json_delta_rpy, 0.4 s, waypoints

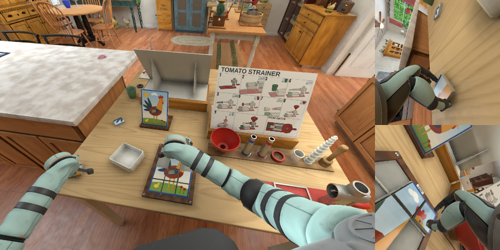R 490 -127 43, -8 -27 -96, 92 -39 3, 15, tips 13 20 104, 13 57 105, 5 36 62. L 525 384 13, -6 35 -93, -99 -14 0, 31, tips 13 -9 104, 13 -69 105, 5 -37 53. Base. Camera 104 -18 644, 67 -17 -72, -23 -97 1

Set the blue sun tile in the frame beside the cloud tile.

{"right": {"position": {"x": -7.1, "y": -16.2, "z": 0.4}, "thumb": {"thumb_x": -0.1, "thumb_y": -0.2, "thumb_z": 0.3}, "index": {"index_x": 0.0, "index_y": 1.6, "index_z": -0.2}, "middle": {"middle_x": 0.0, "middle_y": -0.4, "middle_z": 0.4}}, "left": {"position": {"x": 0.1, "y": 0.1, "z": 0.5}, "rotation": {"roll": -0.1, "pitch": -0.5, "yaw": 0.0}, "grip": 0.20, "thumb": {"thumb_x": 1.0, "thumb_y": -11.9, "thumb_z": -0.9}, "index": {"index_x": 0.9, "index_y": 11.3, "index_z": -0.9}, "middle": {"middle_x": 0.0, "middle_y": 0.0, "middle_z": -0.1}}, "base": {"forward": 0.0, "left": 0.5, "turn_left": 0.1}}
